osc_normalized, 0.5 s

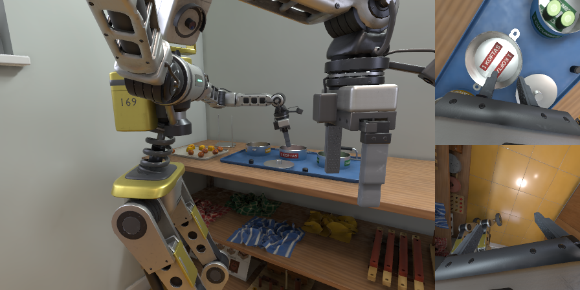R 376 -413 212, 0 0 -100, 0 -100 0, 110. L 443 449 84, 23 2 -97, -9 -100 -4, 42. Base. Camera 239 -756 332, -10 97 -20, 99 10 -4

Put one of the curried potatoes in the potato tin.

[0.000, 0.000, 0.000, 0.000, 0.000, 0.000, -1.00, -0.683, 0.335, -0.016, 0.025, 0.078, -0.125, 0.23, 0.000, 0.000, 0.000]
